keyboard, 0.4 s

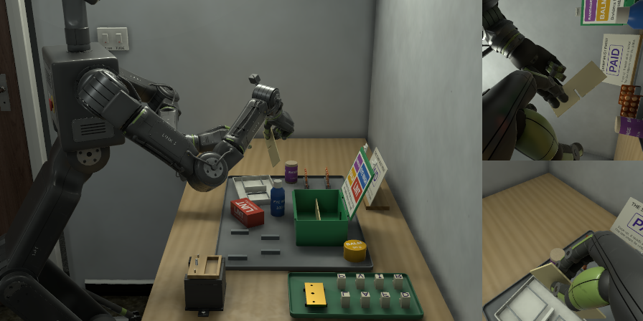R 82 578 1738, -33 84 44, 87 9 49, 0, tips 16 40 124, 24 54 125, 7 52 125, -10 43 56, -22 41 51. L -16 613 1728, 70 39 60, -70 54 47, 58, tips 15 -10 124, 24 -83 125, 6 -83 125, -10 -40 66, -21 -39 60. Base. Camera 778, -1 35 94, 100 2 0

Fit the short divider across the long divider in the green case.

R> d38 f8 s66 k1 q9 l15
